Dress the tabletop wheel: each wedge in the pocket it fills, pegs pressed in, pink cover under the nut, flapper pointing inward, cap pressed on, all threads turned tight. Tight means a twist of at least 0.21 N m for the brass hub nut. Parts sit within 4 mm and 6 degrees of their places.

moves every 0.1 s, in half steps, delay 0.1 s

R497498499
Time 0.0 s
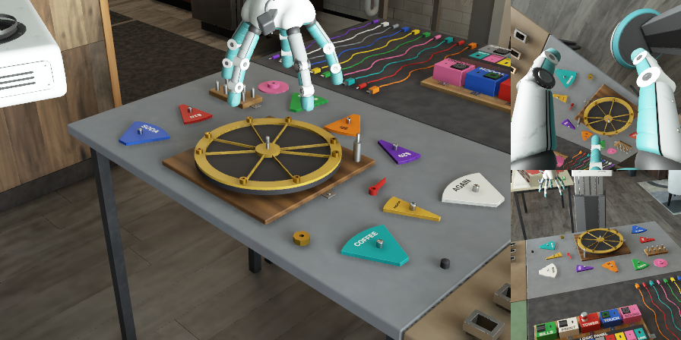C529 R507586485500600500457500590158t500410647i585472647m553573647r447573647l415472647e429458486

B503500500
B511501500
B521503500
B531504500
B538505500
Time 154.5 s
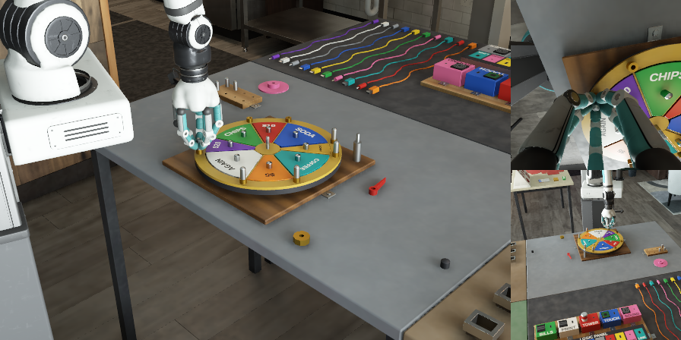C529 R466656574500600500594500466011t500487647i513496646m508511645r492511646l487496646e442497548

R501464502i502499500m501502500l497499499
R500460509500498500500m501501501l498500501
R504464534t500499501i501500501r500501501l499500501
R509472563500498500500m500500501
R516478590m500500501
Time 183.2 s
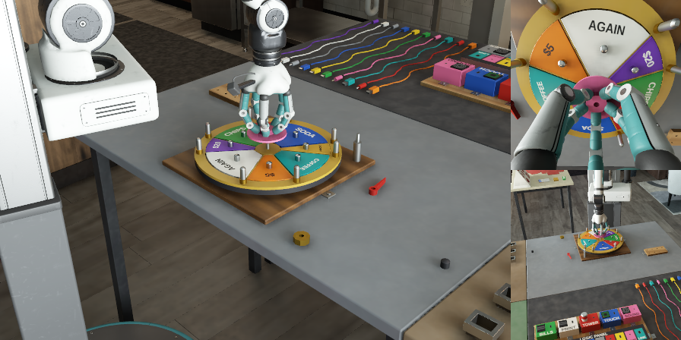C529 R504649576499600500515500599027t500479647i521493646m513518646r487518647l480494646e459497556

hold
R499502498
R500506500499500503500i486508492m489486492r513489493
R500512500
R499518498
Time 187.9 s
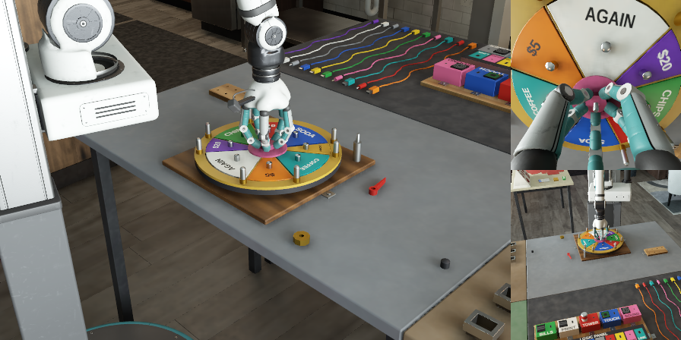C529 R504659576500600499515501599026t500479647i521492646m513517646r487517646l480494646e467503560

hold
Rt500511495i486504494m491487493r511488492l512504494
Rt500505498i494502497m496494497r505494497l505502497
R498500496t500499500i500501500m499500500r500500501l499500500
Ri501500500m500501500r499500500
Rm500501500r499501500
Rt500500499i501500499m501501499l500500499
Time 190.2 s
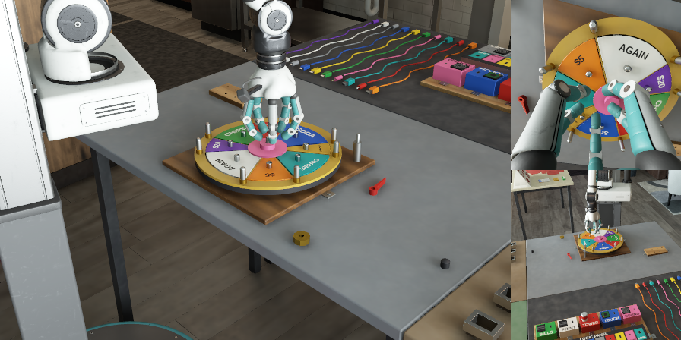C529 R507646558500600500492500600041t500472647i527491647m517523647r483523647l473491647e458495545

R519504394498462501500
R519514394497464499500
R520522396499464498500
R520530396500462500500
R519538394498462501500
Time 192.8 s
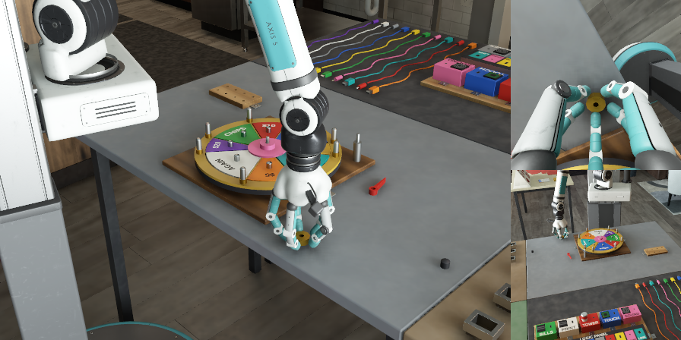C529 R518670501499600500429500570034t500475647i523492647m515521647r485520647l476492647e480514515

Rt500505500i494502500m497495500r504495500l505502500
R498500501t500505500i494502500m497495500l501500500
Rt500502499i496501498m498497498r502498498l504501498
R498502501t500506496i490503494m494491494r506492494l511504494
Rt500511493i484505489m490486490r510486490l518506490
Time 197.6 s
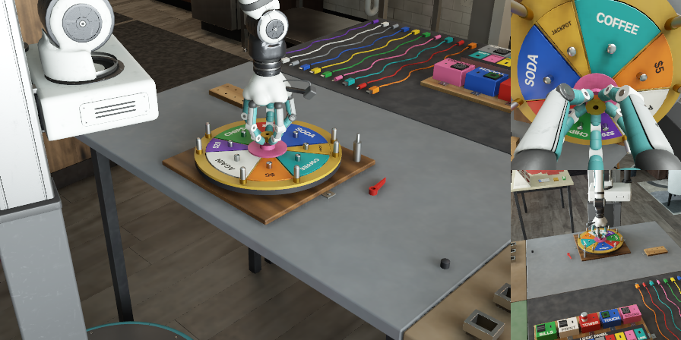C529 R504655576499600499401499483025t500480646i519494646m512517646r488517646l480494646e464500558

R498500496501558497500
R498500496501584497500
R498500496500598500500
R498500496500604500500
R498500496500606500500
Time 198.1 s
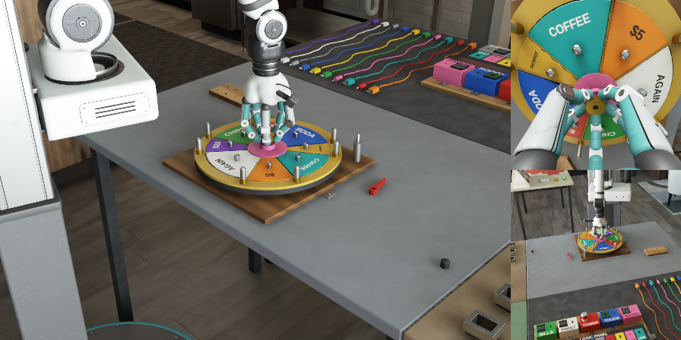C529 R504655576500600500417500556025t500480646i519494646m512517646r488517646l480494646e464500558

R498500496500606500500
R498500496500606500500
R498500496500604500500
R498500496500604500500
R499500498500606500500
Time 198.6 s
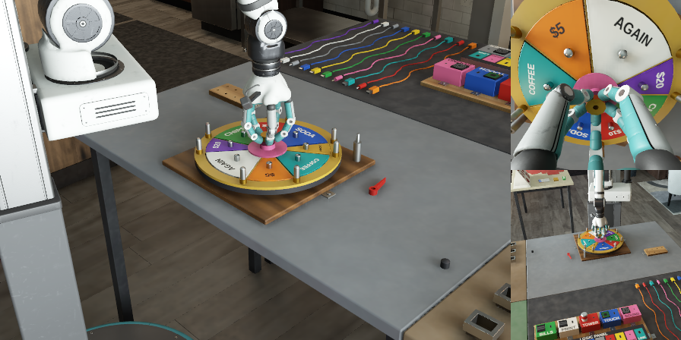C529 R504655576500600500502500600025t500480646i519494646m512517646r488517646l480494646e464500558

R499500498500606500500m486487489r510484490
R499500498500606500500
R499500498502606499500
R499500498502604499500
R499500498500604500500
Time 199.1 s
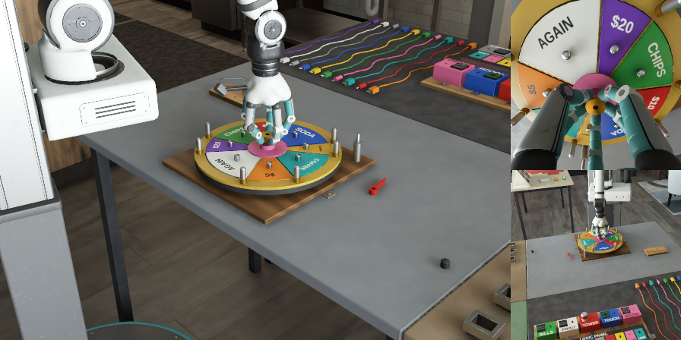C529 R504655576500600500585499553025t500480646i519494646m512517646r488516646l480494646e464500558

R499500498500606500500
R499500498500606500500
R499500498502606499500
R499500498502606499500
R501500497500604500500
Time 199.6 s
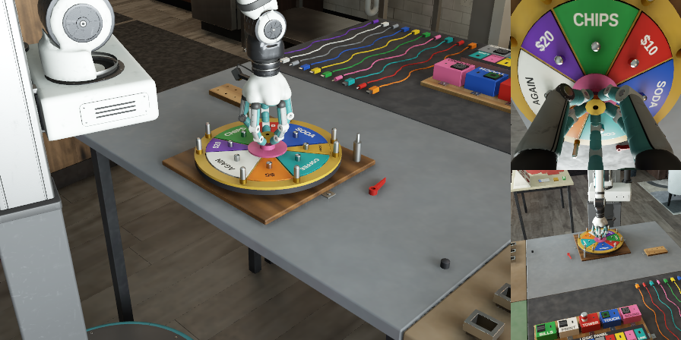C529 R504655577501600500591499458025t500480646i519494646m512517646r487516646l480493646e464500558

R501500497500604500500
R501500497502606499500
R501500497502606499500
R501500497500606500500
R501500497500606500500
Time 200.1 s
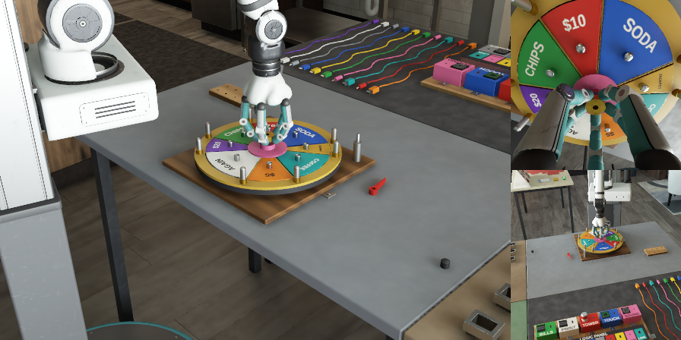C529 R504655576500600500515500401025t500480646i519494646m512517646r487516646l480493646e464500558

R501500497500604500500
R501500497500604500500t500509496i485504492m487488491r510486491
R501500497499600498500t500504498i492502496m493494496r505493496l508504496
R501500497499590498500t500499500i499500500m500499500r500499500l501500500
R501500497502562499500i501500500m501500500r500501500l499500500
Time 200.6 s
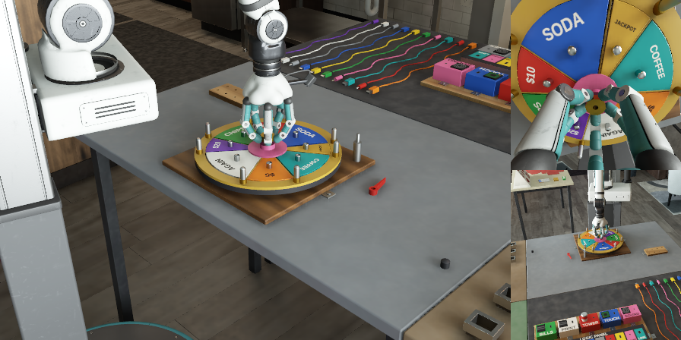C529 R504655576500600499429499429026t500479646i519494646m512517646r487517646l479493646e464501559

R501500497502526499500t500499500m500501500
R499500498i501500499m500501499r500500499l499500499
Rt500499499i502499499m500501499r499500499
R499500498500500500500t500495500i505498500m502504499r497503499l496498500
Rt500494500i506498501m503505500r497504500
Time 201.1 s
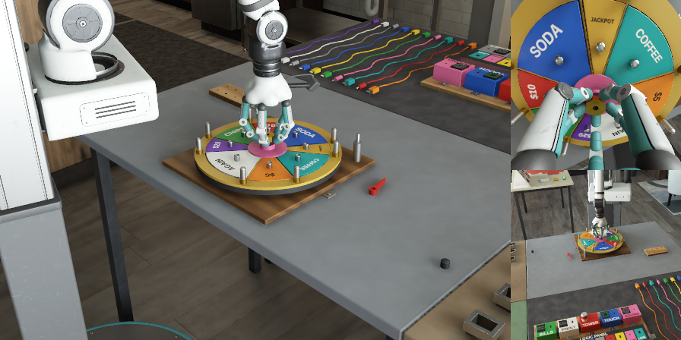C529 R504656576500600500421500438031t500477645i521493646m514519646r486519646l477493646e465501558

hold
R498498496500494500500t500498501m502502501r499502501
R498498496500468500500
R499498498500440500500
R497498499500416500500i501500500
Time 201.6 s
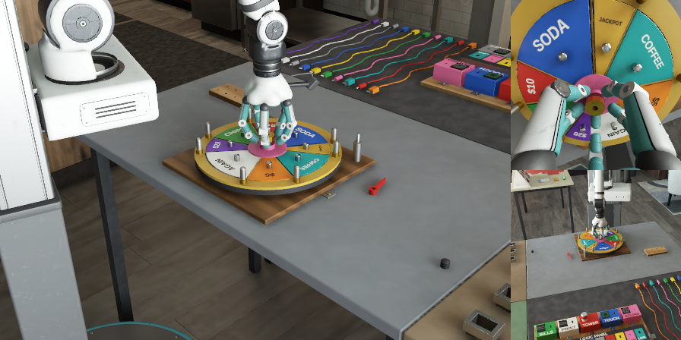C529 R504655576500600500438500422040t500472647i526492647m517523647r483523647l474491647e465501558

R497498499500402500500
R497498499500396500500
R499498498500394500500
R499498498500394500500
R499498498500396500500
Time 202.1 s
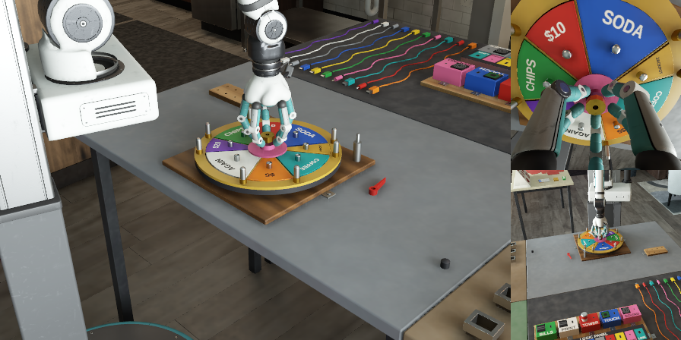C529 R504655576500600499529499404040t500472647i527491647m517523647r483523647l474491647e464500559

R499498498500396500500
R498498496500396500500
R498498496500394500500
R499500498501394502500
R499500498501396502500
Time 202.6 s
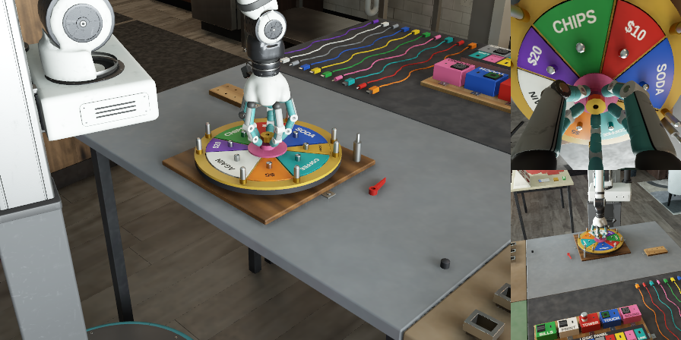C529 R504655576500600500596500472040t500472647i527491647m517523647r483523647l474491647e464500558

R499498498500396500500
R498498496502394499500
R498498496500394500500
R499498498500396500500
R499498498500396500500
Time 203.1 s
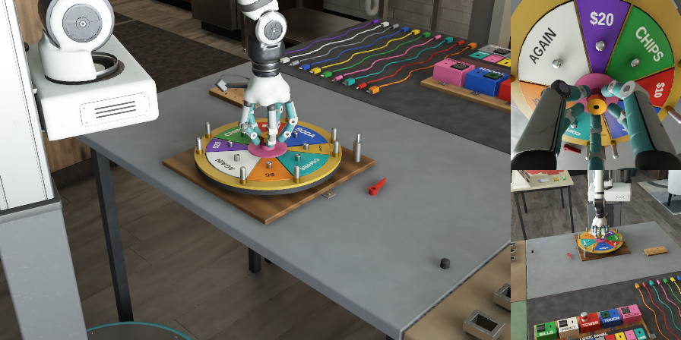C529 R504655576500600500576500564040t500472647i527491647m517523647r483523647l474491647e464500558

R499498498500394500500
R499498498500394500500
R499498498500396500500
R499498498500396500500
R499498498500394500500
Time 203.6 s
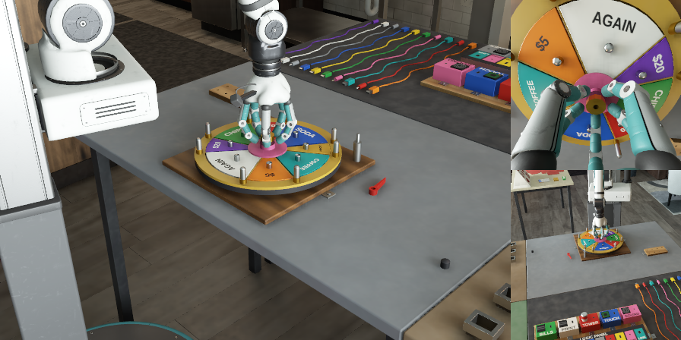C529 R504655576499600500488500599040t500472647i527491647m517523647r483523647l474491647e464500558

R499498498500394500500
R499498498500396500500
R499498498502396499500
R499500498502396499500
R498500496500396500500t500501500i499500500r501499500l501501500
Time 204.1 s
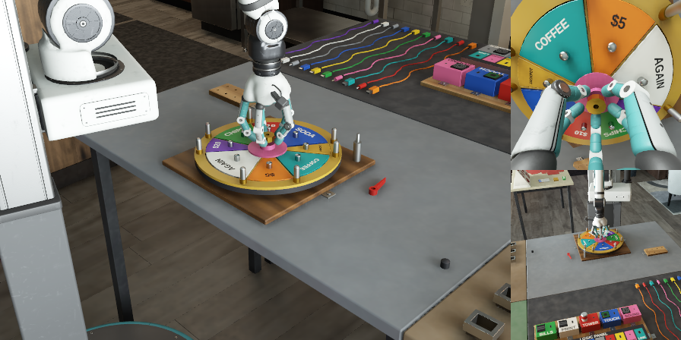C529 R504655576500600500411500545040t500472647i527491647m517523647r483523647l474491647e464500558

R499498498500402500500t500505500i496501500m498497500r503497500l504502500
R499498498500412500500t500505500i495501500m497496500r503496500l505502500
R499498498500442500500t500505500i495502500r503496500l505502500
R499498498500476500500t500505500i495502500m497496500r503495500l505502500
Rt500505500i495502500m497496500r503496500l505502500
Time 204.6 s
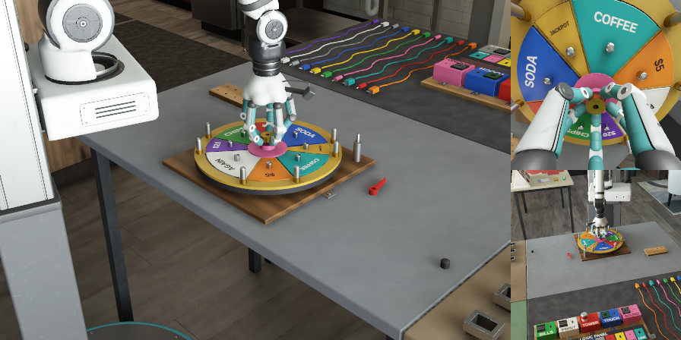C529 R504655576500600499402499482030t500478647i522493647m514519647r487519647l478493647e464500558

Rt500501500i499500500m497496500r502498500l501500500
Rm498498500r500500499
R498500496500522500500t500506497i492502496m496495497r505493496l508502496
R499500498500550500500t500512494i485505492m493490493r509488492l515505492
R499500498502576499500t500516492i480507489m489485489r512483489l521506488
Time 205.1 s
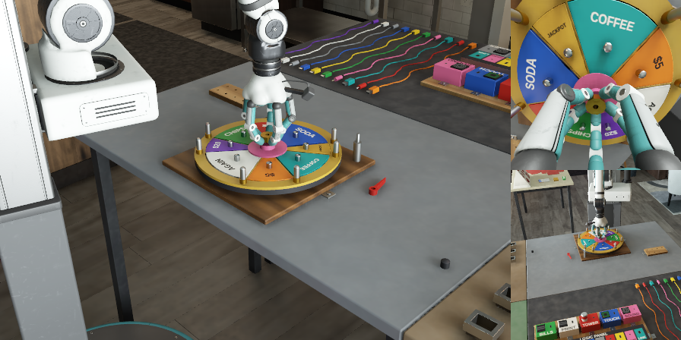C529 R504655576499600499400499500026t500480647i520493647m513517647r488517647l480494647e464500558

R498498496502594499500t500514493l520505489
R498498496500602500500r510484490l519504490
R499498498500604500500
R499498498500606500500l520503490
R499498498500606500500
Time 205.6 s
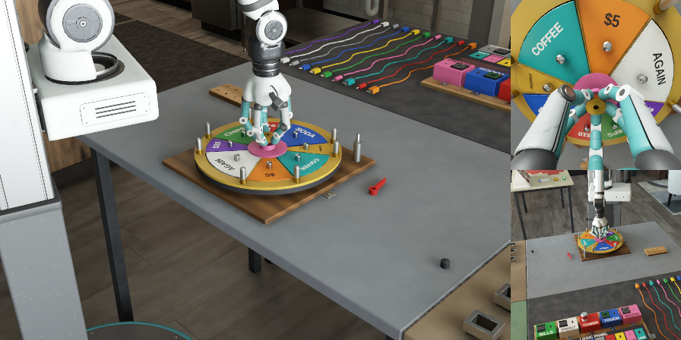C529 R504655576500600500441500581024t500481647i520494646m513516646r488517646l480495647e464500558

R499498498500606500500
R499498498500606500500
R499498498500604500500
R499498498500604500500
R499498498502606499500m488487490l520503489
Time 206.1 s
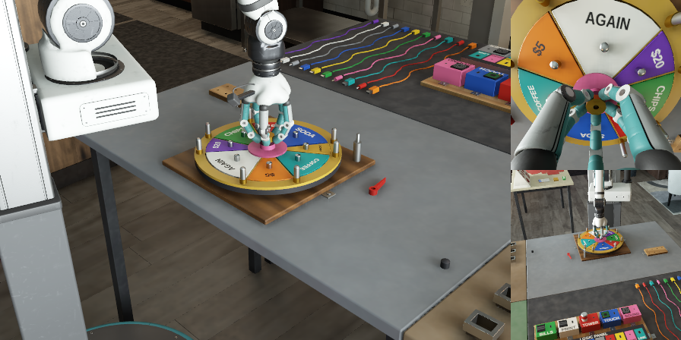C529 R504655576500600500535500594024t500480647i520494647m513516646r488517646l480495647e464500558

R499498498502606499500
R501498497500606500500
R501498497501604502500
R499498498502604499500
R499498498502606499500
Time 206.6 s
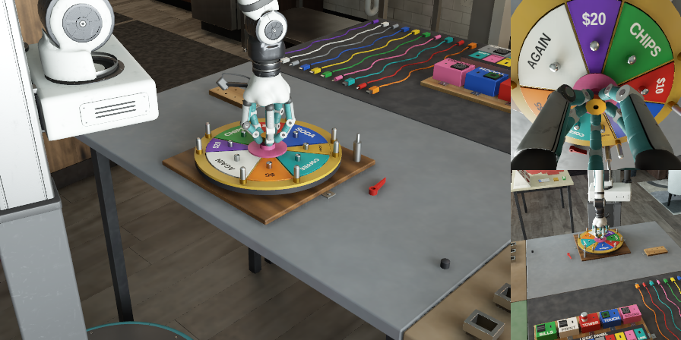C529 R504655576500600500597500522024t500480647i520494647m512516646r488517646l480494647e464500558

R501498497500606500500
R501498497500606500500
R499498498500604500500
R499498498502604499500
R501498497501606497500
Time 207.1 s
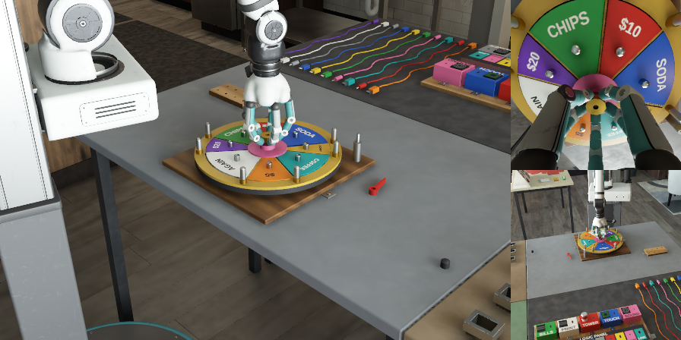C529 R504655576500600500572500431024t500480647i520494647m512516646r488516646l480494647e464500558

R500498496499606498500
R499498498500604500500
R499498498500604500500m489487491r511485491l520502489
R500498496500606500500
R498498496500606500500
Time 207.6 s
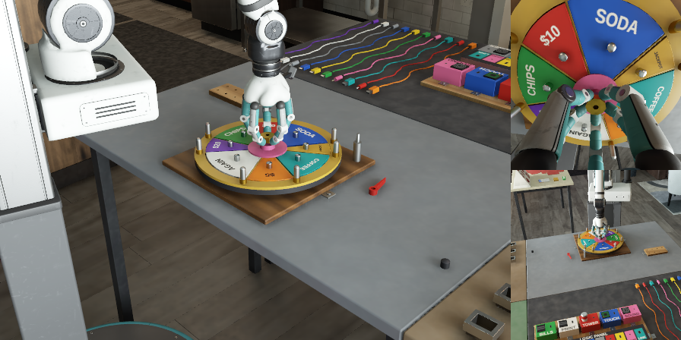C529 R504656576500600500481500402024t500480647i520494646m512516646r487516647l480494647e464501558

R499498498500602500500t500509496i489504495m493492495r507491495l513502494
R498498496500592500500t500501499i498501499m499499499r501498499l502501499
R498498496499572498500t500499500i501500500m500501500r500501500l499500500
R499498498499538498500m500501500
R499498498500510500500t500499500i501500500m500501500r500501500
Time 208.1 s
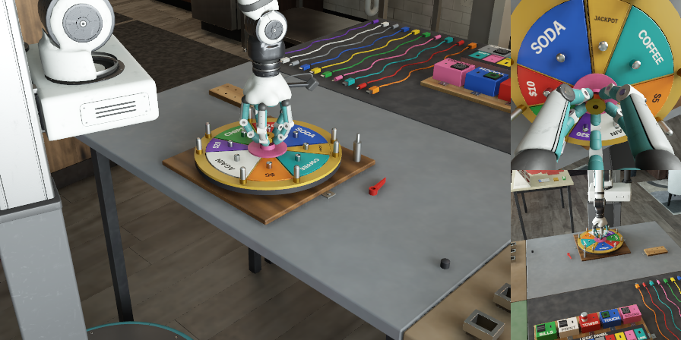C529 R504655576500600499421500438028t500478647i522493647m513518647r487518647l478494647e464500559

Rm500501499r499500499l500499499
Rt500496499i504499499m502503499r497503499l497498499
Rt500494499i505498499m504505500r496505499l494497499
R499500498500496500500
R499500498500472500500t500497500r499503500l497498500
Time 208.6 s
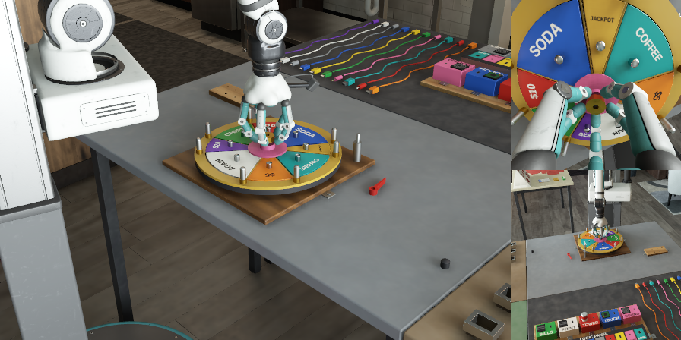C529 R504655576500600499422500437038t500473646i526492646m516522646r484522646l474492646e464501559

R499498498500442500500m501501500l499500500
R498498496500418500500
R498498496500402500500
R499498498500396500500
R499498498500394500500
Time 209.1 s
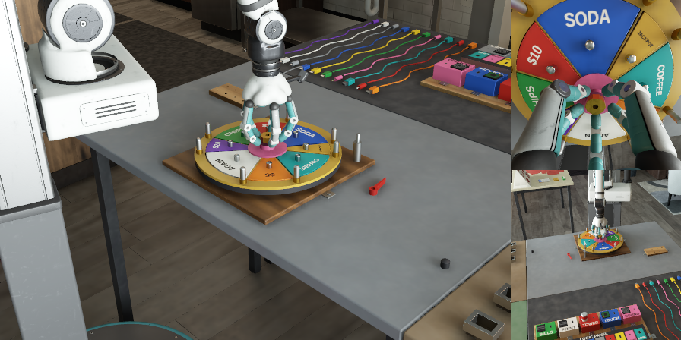C529 R504655576500600499488499401040t500472646i527491646m517523646r484523646l473492646e464500559

R499498498500394500500
R499498498500396500500
R499500498501396502500
R499500498501396502500
R499498498500394500500
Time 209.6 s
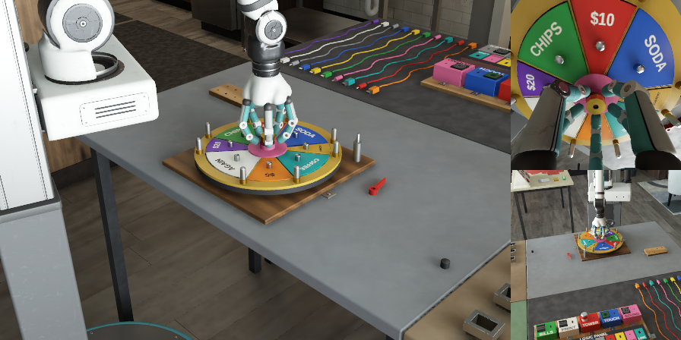C529 R504656576500600500576500435040t500472646i527491646m517523646r484523646l473492646e464501559

R498498496502394499500
R498498496500396500500
R499498498500396500500
R500498500500394500500
R499500498500394500500
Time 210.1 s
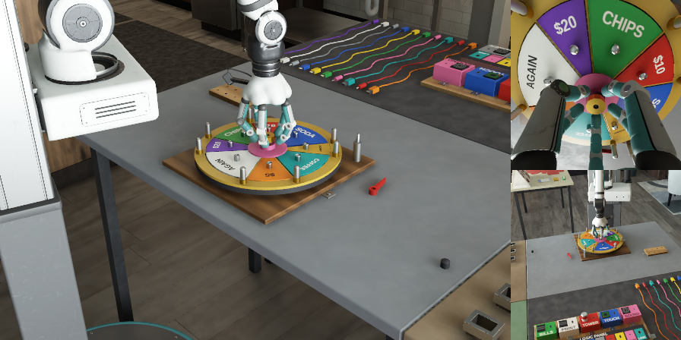C529 R504655576500600500596500528040t500472646i527491646m517523646r484523646l473492646e464500558

R498500496500396500500
R498498496500396500500
R499498498500396500500
R499498498500394500500
R499498498500394500500
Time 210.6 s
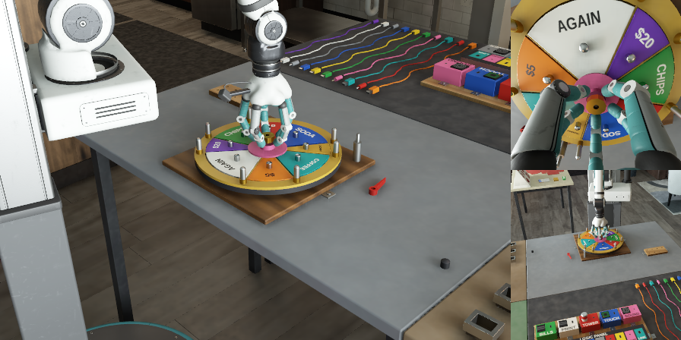C529 R504656576500600500529500596040t500472646i527491646m517523646r484523646l473492646e464500558

R499498498500396500500
R499498498500396500500
R499498498500394500500
R499498498500394500500
R499500498500396500500
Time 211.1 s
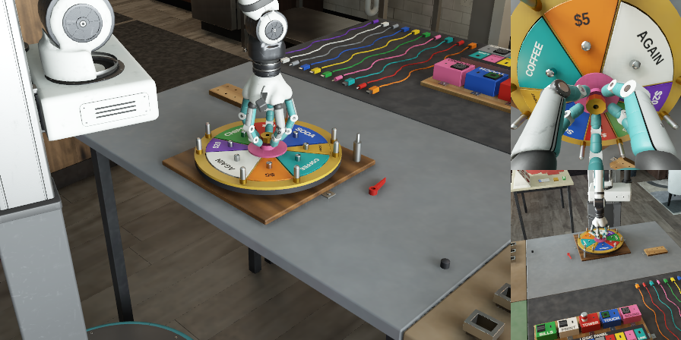C529 R504655576499600500436500577040t500472646i527491646m517523646r484523646l473492646e464500558

R499500498500396500500
R499498498500396500500r499500500l500499500
R499498498500402500500t500503500i497501500m498498500r501498500l503500500
R499498498502410499500t500505500i496501500m498497500r502497500l504501500
R499498498502438499500
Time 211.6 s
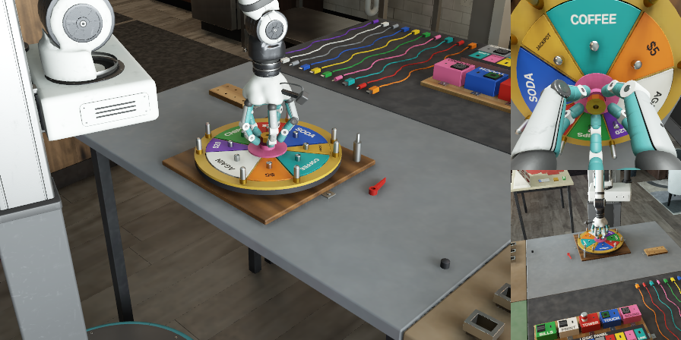C529 R504655576500600500400500494037t500474646i525492646m516522646r484522646l474491646e464501559

R498498496500474500500t500505500i496501500m498497500r502497500l504501500
R498498496500494500500t500505500i496502500m498497500r502497500l504501500
Rt500502500i496502500m498497500r502497500l504501500
Rt500499499i496502500m497497500r502497500l504502500
R499500498500518500500t500499499i496501500m497496500r500501500l504502500
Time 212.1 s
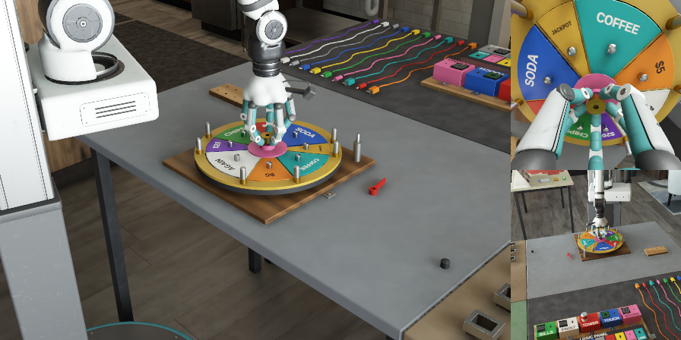C529 R504655576500600500402500482029t500478647i521493647m513518647r486519647l479493647e464500558

R499500498500546500500t500502500i499500500m500499500r500499500l501500500
R499500498500574500500t500507498i493503496m496494496r505493496l508502496
R499500498500594500500t500512495i486506492m492489492r509487493l514504492
R499500498500602500500t500513493i482507489m489486490r511485490l518505489
R499498498500604500500
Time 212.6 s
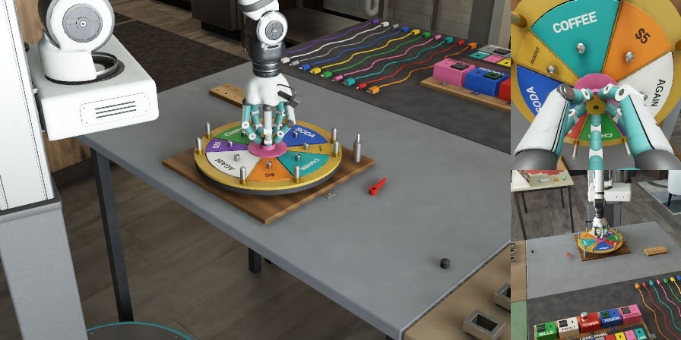C529 R504656576500600500413500550025t500480646i519492646m513516646r487518646l480495646e465501559

R499498498500606500500
R499498498500606500500m489487491l517503491
R499496498502606499500i484508490
R499496498502606499500
R499498498500604500500
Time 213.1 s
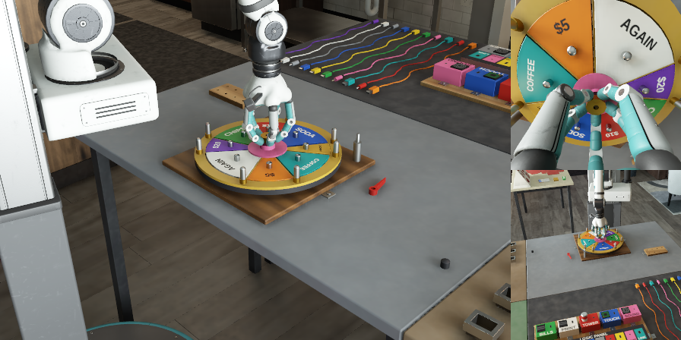C529 R504656576500600500495500600025t500480646i519492646m513516646r488517646l480495646e465501558

R499498498500604500500
R499496498500606500500
R499498498500606500500
R499498498500604500500
R501496497500604500500
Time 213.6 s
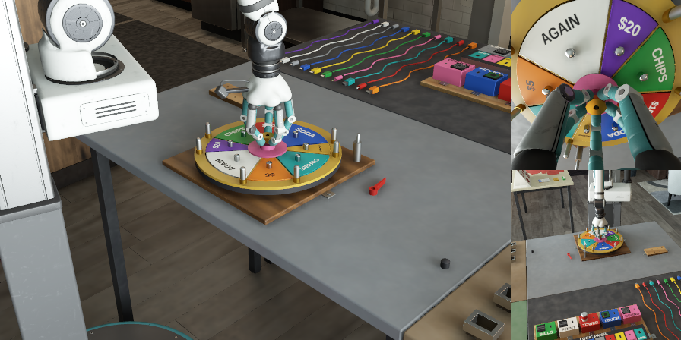C529 R504656576500600500580500560025t500480646i519492646m513516646r488517646l480495646e465501558

R501498497500606500500
R501498497502606499500
R501496497502606499500
R501498497500606500500i484509490m488488491l517502491
R501498497500604500500
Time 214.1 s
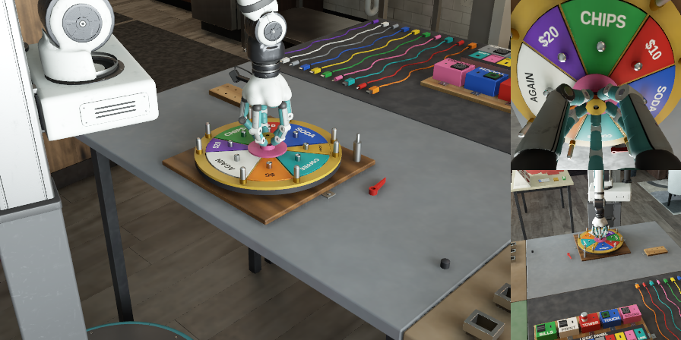C529 R504656576500600500594500465025t500480646i519492646m513516646r488517646l481495646e465501558

R501496497500604500500
R501498497500606500500
R500498496500606500500
R500496496499604498500t500512494r512487491
R498498496499604498500
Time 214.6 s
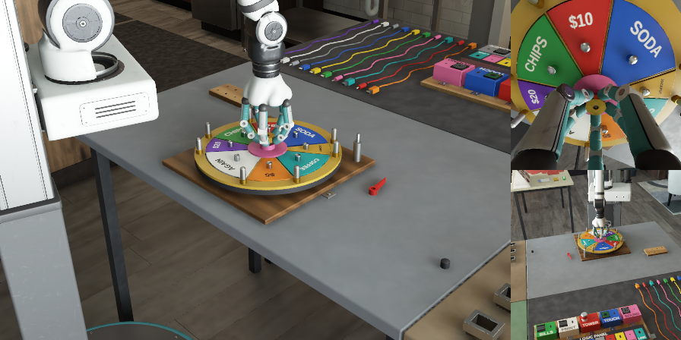C529 R504656576500600500523500403025t500480646i519493646m512516646r487517646l480494646e465501559

R498498496500606500500
R498498496500606500500
R498498496500602500500t500508496i490506495m493492495r508491495l511502495
R498498496500592500500t500502499i497501499m498498499r502498499l503500499
R498498496500576500500t500499500i501500500m500501500r500501500l499500500
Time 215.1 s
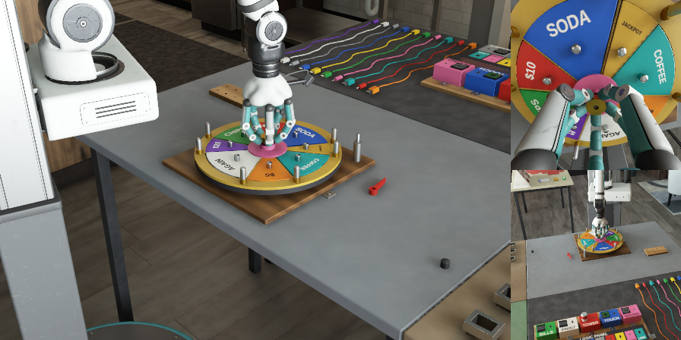C529 R504656576500600500434500425026t500480646i519492646m513516646r487518646l480494646e465501559

R498498496500542500500m500501500
Rt500499499i501500499r500500499
Rm500501499r499501499l500499499
Rt500497500i503500500m502503500r498503500l497498500
Rt500495500i506500500m503504500r497504500l495497499
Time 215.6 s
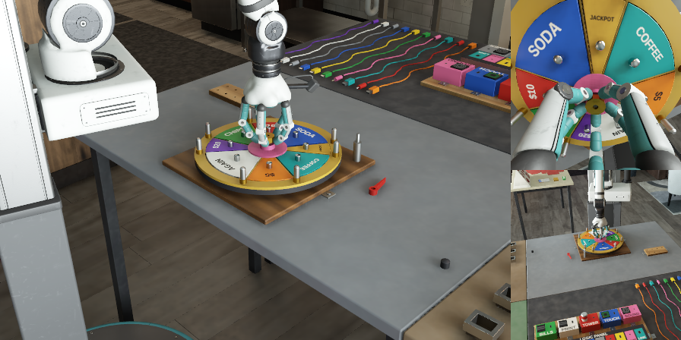C529 R504656576500600499421499438030t500477646i521491646m513518646r486520646l478494646e465501559

R499498498500496500500t500494501m503504501l495497500
R499498498500474500500t500497500l497499500
R499498498500446500500r499501501
R499498498502420499500
R499498498502404499500
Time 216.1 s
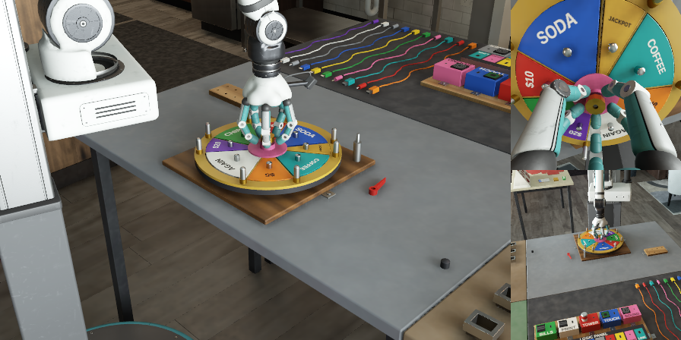C529 R504656576500600500449500414039t500472646i527491646m516522646r483523647l473492646e465501559

R499498498500398500500m500501500
R499500498500396500500t500500501
R499500498500394500500
R501498497500394500500
R499498498500394500500
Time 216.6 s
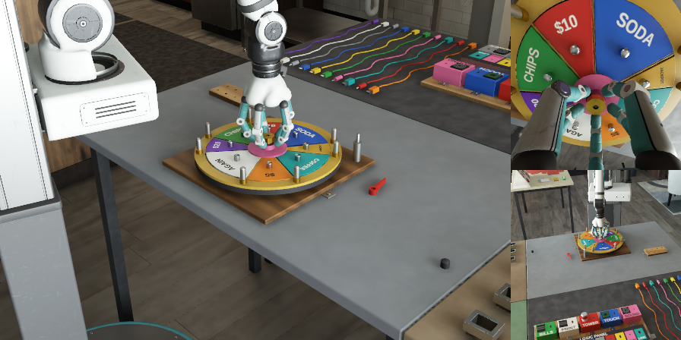C529 R504656576500600500544500410040t500472647i527491646m516523646r483523647l473492646e465501559

R499498498500396500500
R499498498500396500500
R499498498500394500500
R498498496500394500500
R499498498500396500500
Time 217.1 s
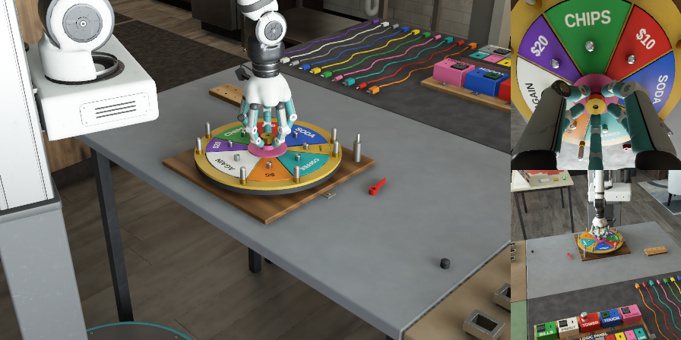C529 R504656576500600500599500487040t500472647i527491646m516523646r483523647l473492646e464501558

R499500498500396500500
R499500498500394500500
R499498498500394500500
R499498498500396500500
R498498496500396500500
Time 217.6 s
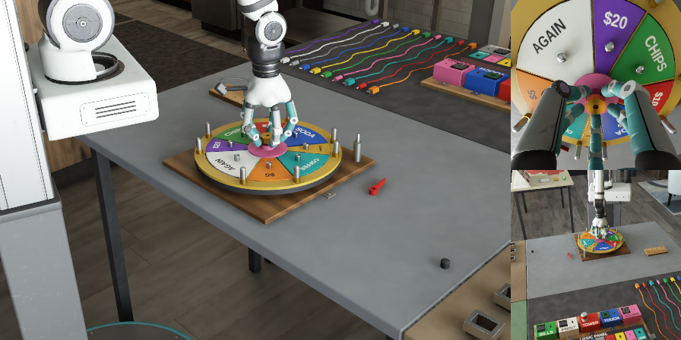C529 R504656576500600500565500576040t500472647i527491646m516523646r483523647l473492646e465501558

R499498498500396500500
R499498498500394500500
R499500498500394500500
R499500498500396500500
R499498498500396500500
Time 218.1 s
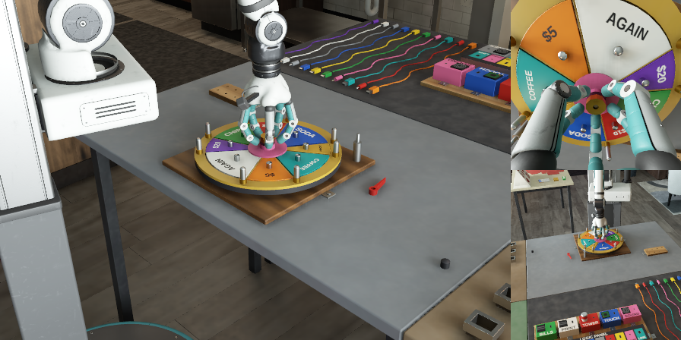C529 R504656576500600500473500596040t500472647i527491646m516523646r483523647l473492646e465501558

R498498496500394500500
R498498496500394500500
R499498498500396500500
R499498498500396500500
R499498498500400500500t500504500i498501501m498497500r502497500l502500501
